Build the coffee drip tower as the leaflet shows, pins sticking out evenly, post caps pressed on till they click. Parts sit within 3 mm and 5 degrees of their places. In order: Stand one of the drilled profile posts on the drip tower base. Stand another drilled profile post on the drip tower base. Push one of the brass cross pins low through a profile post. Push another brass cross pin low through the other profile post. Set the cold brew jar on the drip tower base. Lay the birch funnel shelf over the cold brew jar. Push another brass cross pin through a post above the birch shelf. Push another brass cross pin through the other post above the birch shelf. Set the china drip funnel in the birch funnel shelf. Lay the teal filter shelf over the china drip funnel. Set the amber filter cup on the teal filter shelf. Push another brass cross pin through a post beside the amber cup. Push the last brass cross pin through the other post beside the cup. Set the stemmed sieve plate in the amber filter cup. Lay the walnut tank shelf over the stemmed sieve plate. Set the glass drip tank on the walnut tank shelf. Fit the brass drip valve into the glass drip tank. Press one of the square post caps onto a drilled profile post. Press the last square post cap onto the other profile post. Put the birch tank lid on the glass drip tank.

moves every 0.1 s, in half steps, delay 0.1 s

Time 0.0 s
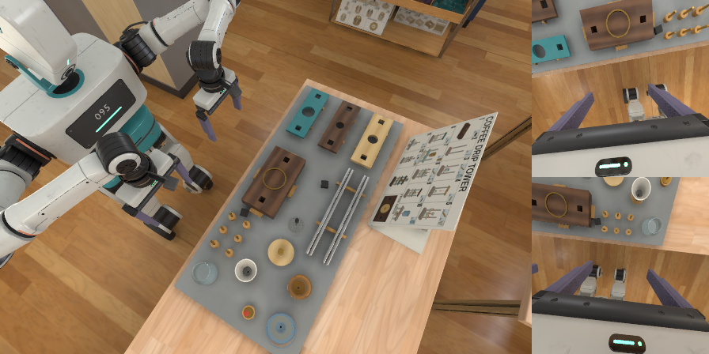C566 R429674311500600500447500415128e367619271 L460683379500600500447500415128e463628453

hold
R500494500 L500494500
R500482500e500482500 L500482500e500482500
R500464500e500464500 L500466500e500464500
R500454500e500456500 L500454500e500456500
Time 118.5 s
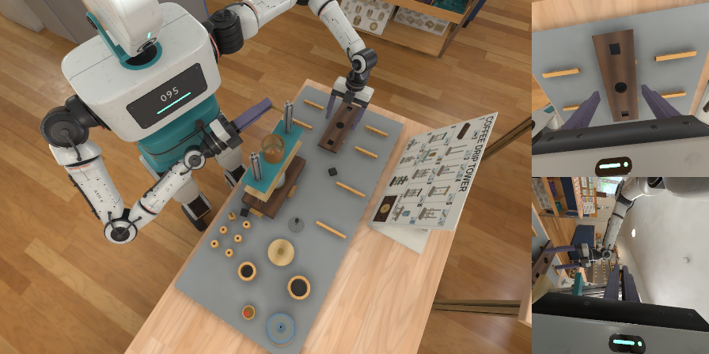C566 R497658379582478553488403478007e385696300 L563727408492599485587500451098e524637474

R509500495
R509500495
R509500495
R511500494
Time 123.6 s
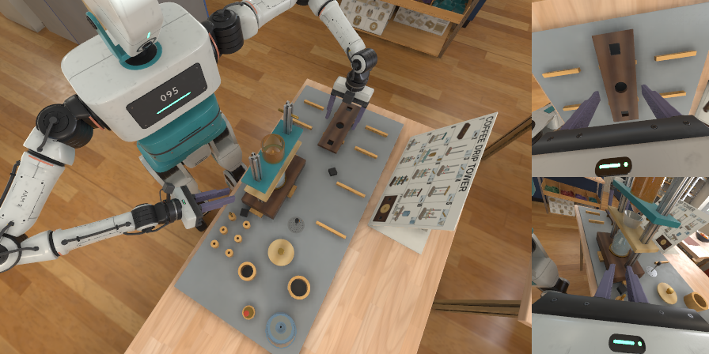C566 R462712325576551540554486417026e346648274 L563727408492599485587500450098e524637474

R498526460512508525500
R500518474508506515500
R502512484505504509500
R501508492503502506500
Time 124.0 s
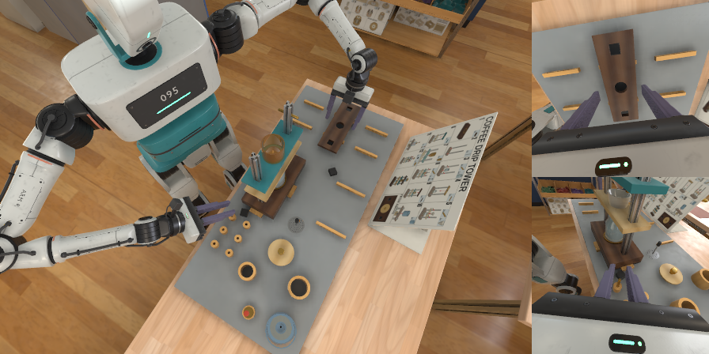C566 R462716319571558541551499414026e348647274 L563727408492599485587500451098e524637474

R501504496
hold
hold
R498502500
R498516500500500502500
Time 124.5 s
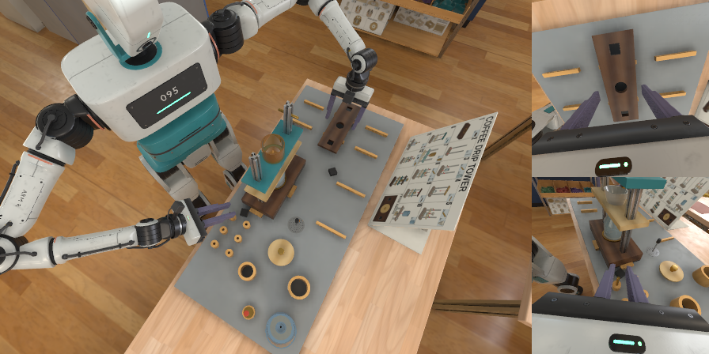C566 R462717318570558541550499414026e348648273 L563727408492599485587500451098e524637474

R500532500501502504500
R500534500
R500530498
R500522498
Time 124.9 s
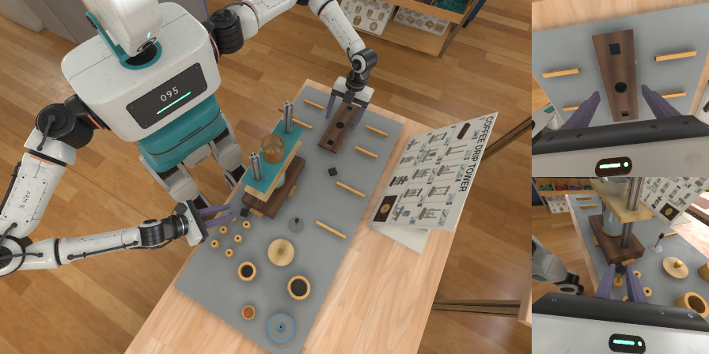C566 R462723318570560540550501413026e350651273 L563727408492599485587500451098e524637474

R500512500
R500506500
hold
hold
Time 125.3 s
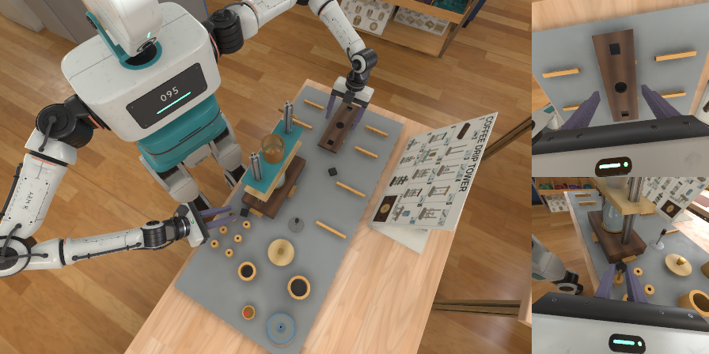C566 R462726318570560540550501413026e350652274 L563727408492599485587500451098e524637474

hold
R500500500500500500474
hold
hold
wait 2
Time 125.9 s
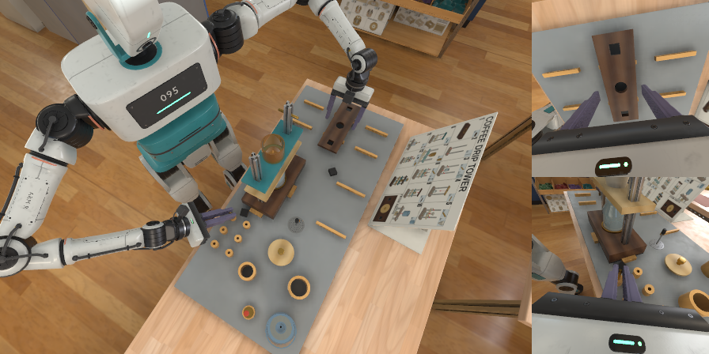C566 R462726318570560540550501413007e350652274 L563727408492599485587500451098e524637474

hold
R500488500
R500470500
R502460498498500498500
